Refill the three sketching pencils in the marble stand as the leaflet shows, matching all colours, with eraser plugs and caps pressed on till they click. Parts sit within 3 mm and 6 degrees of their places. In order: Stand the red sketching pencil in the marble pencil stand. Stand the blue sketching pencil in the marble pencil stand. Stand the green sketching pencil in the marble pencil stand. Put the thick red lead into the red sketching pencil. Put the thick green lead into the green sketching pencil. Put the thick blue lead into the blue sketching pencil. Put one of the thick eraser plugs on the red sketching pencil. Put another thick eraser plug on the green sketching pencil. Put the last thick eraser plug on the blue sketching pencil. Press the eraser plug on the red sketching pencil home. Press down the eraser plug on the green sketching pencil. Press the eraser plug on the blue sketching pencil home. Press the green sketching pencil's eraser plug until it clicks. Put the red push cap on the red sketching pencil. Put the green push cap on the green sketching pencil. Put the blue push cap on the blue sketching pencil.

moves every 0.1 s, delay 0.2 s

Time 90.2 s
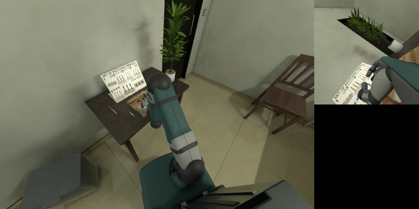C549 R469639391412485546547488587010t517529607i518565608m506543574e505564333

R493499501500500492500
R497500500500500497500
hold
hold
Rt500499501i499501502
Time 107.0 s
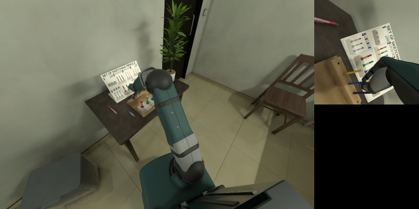C549 R455657426516590540420488558000t515536625i517553626m506543574e505559328

Rt501508498m500500497
Rm500500497
Ri500498499
Rt501504499i500499500m500500499
Rt500499500i500501500m500500502
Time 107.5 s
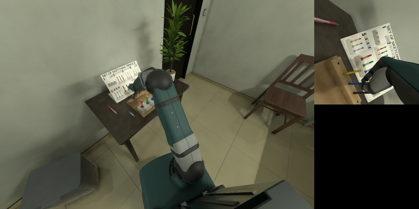C549 R455657426516590540420488558000t515535625i517550625m506543569e505559328

Rt500498500i500502501
Rt500496500i499504501
Rt500491499i498514501m500500501
Rt501489499i498518500m500500502
Rt501496500i499511499m500500503
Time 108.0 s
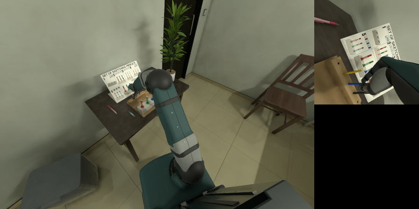C549 R455657426516590540420488558004t515530625i516555626m506543571e505559328

Rt500502500i499504499
Ri500499500
Rt500503500i500499500
hold
Rt500501500
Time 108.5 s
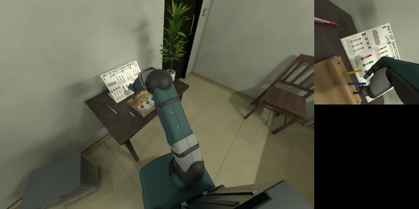C549 R455657426516590540420488558011t515528625i515565626m506543574e505559328

hold
hold
R502500500
R504500500
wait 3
R501500500
R501500500500500500500
hold
hold
Rt500506500i500494500
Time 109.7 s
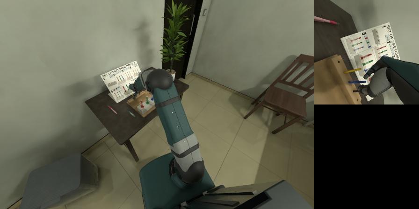C549 R456657426517590540420488559011t515529625i515565626m506543574e505559328

hold
Rt500506500i501494500
Rt500505500i501494500
Rt500505500i501494500
Rt500505500i501494500
Rt500505499i501494499
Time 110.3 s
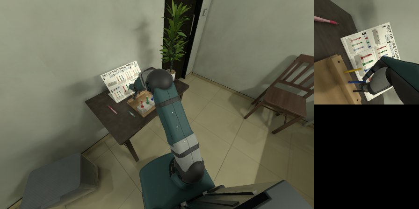C549 R456657426517590540420488559000t515537625i516556626m506543574e505559328

hold
Ri500495498m500500498
Rm500500497
Rm500500497
Rt501504498m500500497
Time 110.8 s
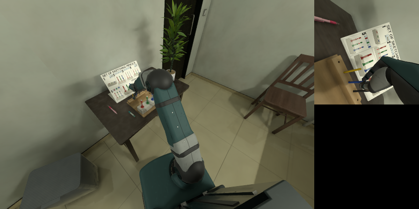C549 R456657426517590540420488559000t515538625i516554626m506543572e505559328

hold
hold
hold
R500496500
R500491500
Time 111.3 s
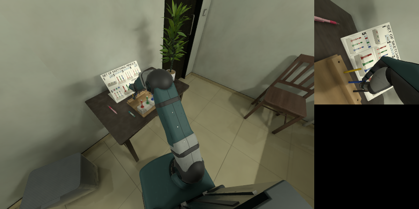C549 R456657426517590540420488559000t515538624i516554626m506544569e505559328

R501485500
R501482500
R501481500
R501483500
R501489500
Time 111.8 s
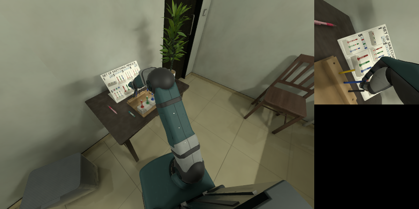C549 R456650426517590540420488559000t515538624i516554626m506543569e506555325

hold
hold
hold
R508492497499501500500
R518482494499503500500
R528474490499504500500
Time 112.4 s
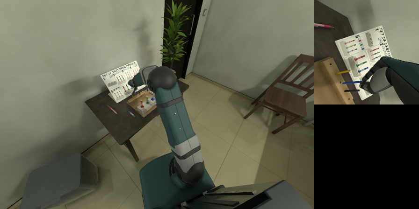C549 R456647425517590540420489559000t515538624i516554626m506543569e508553323

R534470488499505500500
R536469487499505500500
R538469487499505499500
R539470486499505499500
R540471486499506499500
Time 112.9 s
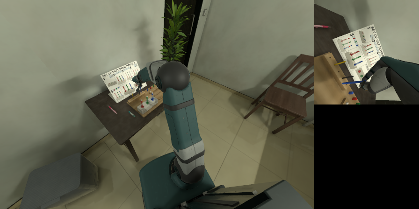C549 R472632419519591538425489565000t515538624i516554626m506543569e517542311

R540474485499505499500
R537480487500504498500
R525493492500503499500
R513505497
R505508500
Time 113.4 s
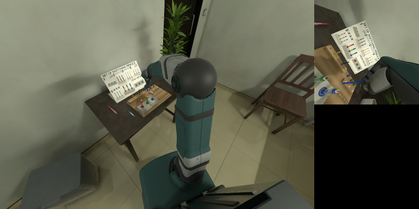C549 R491619412524590536430490571000t515538624i516554626m506543569e525536299

R502503500500500499500
hold
hold
R500503500
R500506499
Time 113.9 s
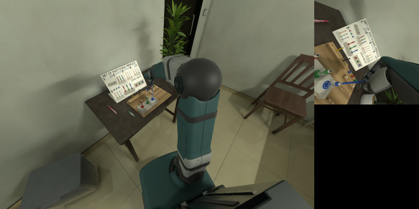C549 R493622411525590535431491572000t515538624i516554626m506543569e526536299

R500506500
R500504501
R501503502
R501502502
R500502502
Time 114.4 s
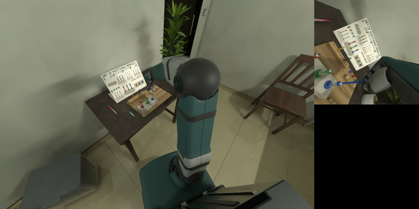C549 R493624412525590535431491572000t515538624i516554626m506543569e525536300

R500503501
R500502500
hold
hold
R500505499
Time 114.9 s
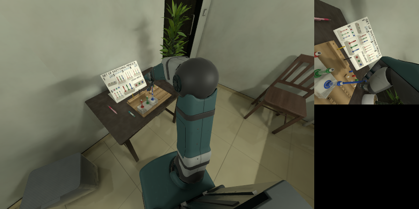C549 R493625412525590535431491572000t515538624i516554626m506543569e525537301

R500512499
R499517499
R499520499
R500521498
R500521498
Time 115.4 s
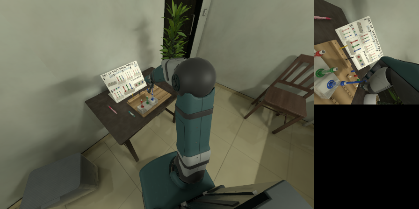C549 R493633411525590535431491572000t515538624i516554626m506543569e524538304

R500520499500500500500
R500518500
R500511500
hold
hold
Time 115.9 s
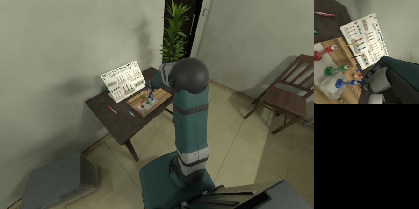C549 R493641411525590535431491572000t515538624i516554626m506543569e523540308

Rt500503500m500500499
Rt500501500i500499500
R500500500t500499500i500501500m500500501
Rt500497500i499503500m500500501
Rt500495500i499505500
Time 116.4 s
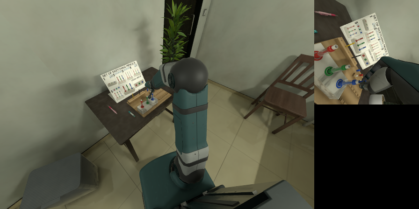C549 R493641411525590535431491572000t515537624i516555626m506543569e523540308

Rt500490499i499511499m500500502
Rt500494500
Ri499506500m500500502
Ri500502500m500500502
Rm500500502
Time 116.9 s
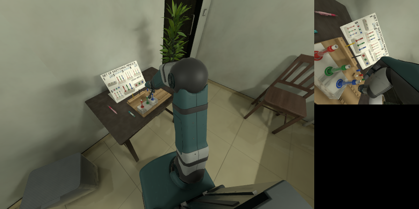C549 R493641411525590535431491572011t515529624i515565625m507543572e523540308

R500498500m500500502
R500492502499501501500
R500487507498502501500
R500496521497504502500
R499511536496505502500
R498523544495506503500
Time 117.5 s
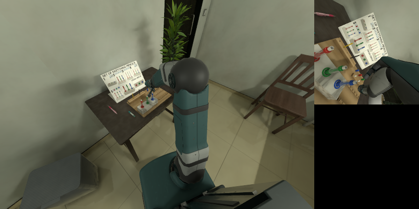C548 R493637413525591533432492573011t515529625i515565625m507543574e523541310

R497527544495507504500
R495529541495509506500
R493531540494510507500
R491532536494512509500
R491532531494512509500
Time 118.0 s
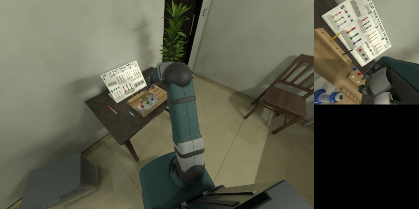C549 R491652437520596518445496583011t515529625i515565625m507543574e518557331

R494527519496509506500
R497521508499504503500
R499511501
hold
hold
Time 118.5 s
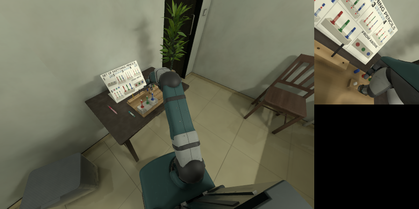C549 R488664445513599510456497590011t515529625i515565625m507543574e516570341

hold
R500508500
R500516500
R500518501
R500513500
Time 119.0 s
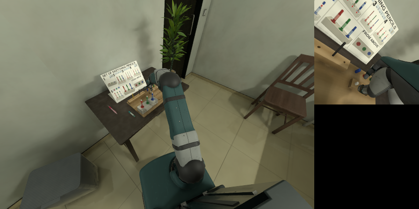C549 R487667445513599510456496590011t515529625i515565625m507543574e516571342

R500507500
hold
hold
hold
Rt500505500i500496500
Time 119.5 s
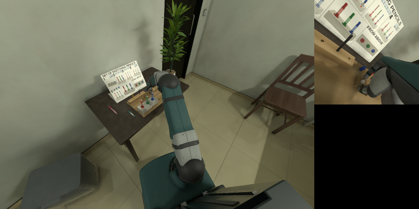C549 R487671445513599510456496590011t515529625i515565625m507543574e516573343

hold
Rt500505500i500496500
Rt500505500i500496500
Rt500505500i500496500
Rt500505500i500496500
Rt500505500i501495500
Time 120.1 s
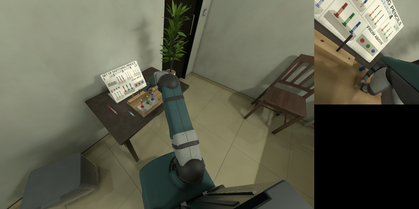C549 R487671445513599510456496590001t515535625i516560625m507543574e516573343

Ri500501500
Rt501505498i501496498
Rt501507497i501493497m500500497
R500498500t501508496i501491497
R500494500t501507497i501493498m500500497
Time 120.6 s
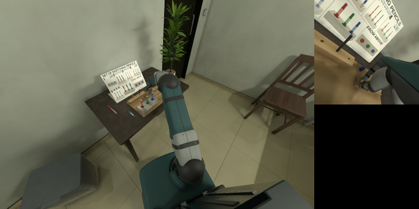C549 R487671445513599510456496590000t515537625i516559625m507544573e516573343

R500489500t501508497i501494498m500500497
R500485500t501508498i501493498m500500497
R500486500t501505499i501496499m500500497
Rt501504499i501497499m500500497
R500498500
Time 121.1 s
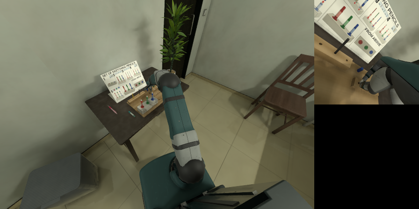C549 R487666445513599510456496590000t515538624i516557625m507544568e516570341

Rm500500499
Rt500504499i500496499
R497495496
R492486488500499501500
R488477476501498501500
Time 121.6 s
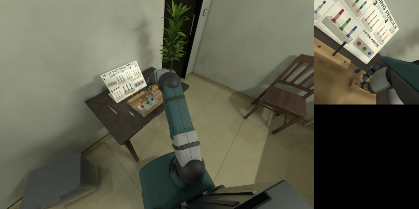C549 R487665444513599510456496590000t515538624i516558625m507544567e516569341

R485472465501496500500
R485471458501495500500t501505499i501495499
R486472455501496501500t501506498i501494498m500500499
R487474453500496501500t501507498i501493498m500501498
R488476451500496500500t501508497i501492497
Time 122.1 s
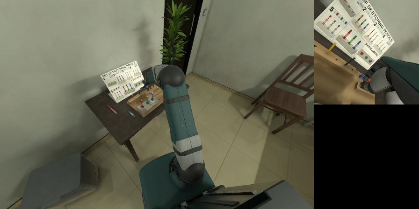C549 R480650424510598514450493586000t515538624i516557625m507544566e516553326

R489477450500495500500t501510497i501491497m500501498
R490478450500495501500t501511496i502490496m500500498
R491480450499496501500
R491482451499496501500
R493490460500496501500t501510497
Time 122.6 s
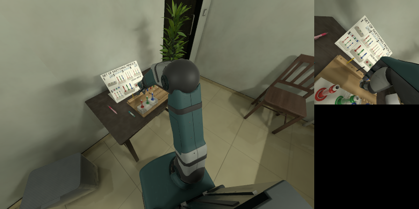C549 R475639401508598516444491582000t515539624i516557625m507545563e519539305

R496502476
R497508490t501508497i501492497
R498506497t501505499i500496499
Rt501504499i500497499m500500501
Rm500500502
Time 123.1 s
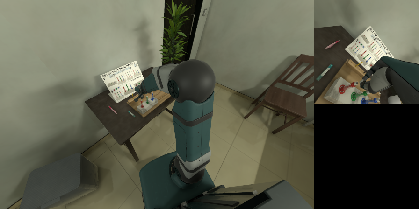C549 R473639389506598516441490580000t515538624i516557625m507545563e522536297

R500500500500500500500
R500501500m500500502
R500504498
R500506498
R500505500
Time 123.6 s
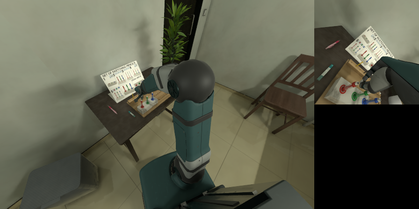C549 R473639389506598516441490580000t515538624i516557625m507545566e521536297

R500503502
R500503502
R500503501
R500504500
hold
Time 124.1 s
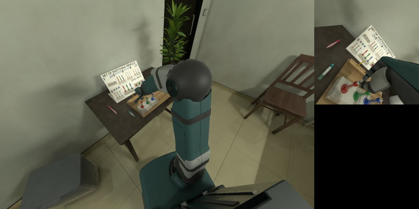C549 R473641390506598516441490580000t515538624i516557625m507545566e521536299

Ri501495499
R500502500t501506498i501494498
Rt501507498i501493498m500500499
Rt501508497i501492497m500500498
R500499500t501510497i501491497
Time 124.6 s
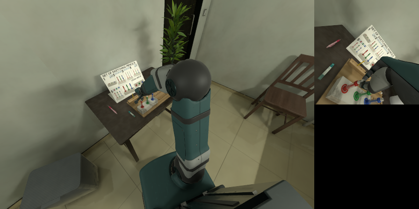C549 R473642390506598516441490580000t515539624i516557625m507545566e520537299

R500496500i501490497m500500498
R500495500t501508497i501492497
Rt501505499i501495499
Rt501504499i501496499m500500501
Rm499500502
